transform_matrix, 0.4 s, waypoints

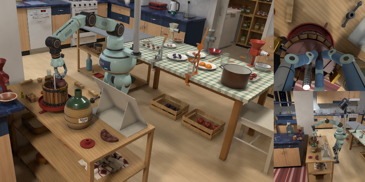R 617 156 239, -17 0 -98, -9 100 2, 8, tips 0 -12 146, 11 7 146, -10 5 146. Base. Camera 1507 1708 1021, -66 -61 -44, -70 71 8
matrix: -0.981 -0.090 -0.173 0.617 -0.092 0.996 0.000 0.156 0.172 0.016 -0.985 0.239; gripper: 0.008; thumb: 0.000 -0.012 0.146; index: 0.011 0.007 0.146; middle: -0.010 0.005 0.146
base: 0.000 0.000 0.000

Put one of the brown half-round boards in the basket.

matrix: -0.991 -0.091 -0.099 0.616 -0.091 0.996 -0.004 0.156 0.099 0.005 -0.995 0.230; gripper: 0.000; thumb: 0.000 0.000 0.140; index: -0.003 -0.002 0.137; middle: 0.005 -0.003 0.137
